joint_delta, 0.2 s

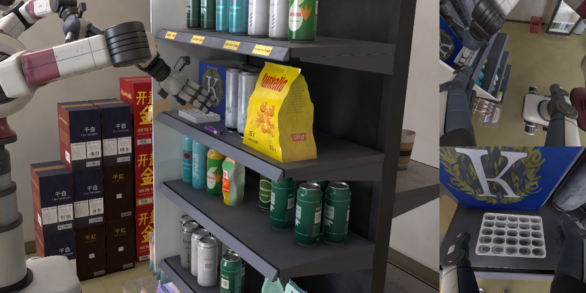R joints 113 37 70 110 55 65 -14, 648 -144 304, 74 1 -67, 11 -99 11, 126, tips 0 -83 141, 23 80 143, 0 80 143, -23 83 141. L joints 130 58 86 132 126 47 -98, 364 46 461, 17 -75 -64, -98 -16 -7, 126, tips 0 76 145, 23 -74 147, 0 -74 147, -23 -74 147. Torso joints 255. Camera -81 -1674 630, 46 85 -27, 88 -47 2

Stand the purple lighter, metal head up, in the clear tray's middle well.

R529542498562509530516500t500498499i500502499m500502498r500498501 L500500500500500500501500
